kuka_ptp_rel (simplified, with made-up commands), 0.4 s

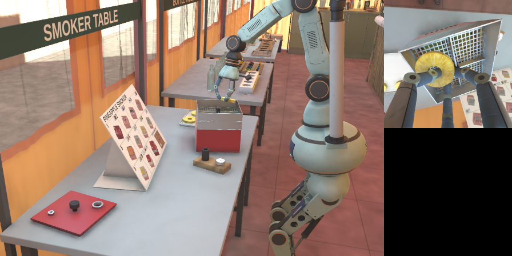R joints 6 3 122 21 43 -80, 392 13 225, 13 21 -97, 50 83 25, 26, tips 0 -22 147, 18 10 146, -19 10 146. Torso joints 270. Base. Camera 148 1821 785, 20 -91 -37, -97 -22 2

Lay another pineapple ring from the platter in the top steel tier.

PTP_REL {A1 -0.60, A2 0.08, A3 0.58, A4 -0.57, A5 -1.10, A6 0.73}
GRIP(12.0)
